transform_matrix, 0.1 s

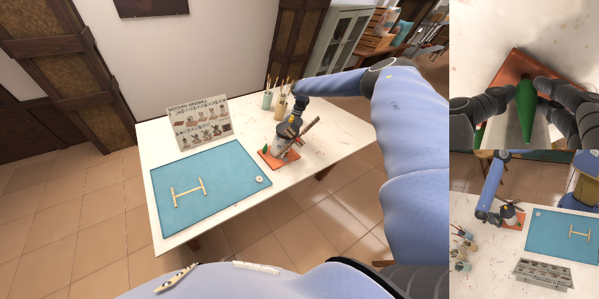R 860 -462 62, -31 21 -93, -59 -81 2, 20, tips 0 -21 177, 15 21 178, -15 21 178. Base. Head -3 47. Camera 138 -11 776, 68 -3 -74, -5 -100 0
matrix: 0.744 -0.589 -0.315 0.860 -0.551 -0.808 0.210 -0.462 -0.378 0.017 -0.926 0.062; gripper: 0.020; thumb: 0.000 -0.021 0.177; index: 0.015 0.021 0.178; middle: -0.015 0.021 0.178
base: 0.000 0.000 0.000
head: -0.048 0.821

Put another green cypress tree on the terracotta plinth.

matrix: 0.744 -0.589 -0.315 0.860 -0.551 -0.808 0.210 -0.462 -0.378 0.018 -0.926 0.062; gripper: 0.005; thumb: 0.000 -0.022 0.178; index: 0.015 0.024 0.179; middle: -0.015 0.024 0.179
head: -0.045 0.821
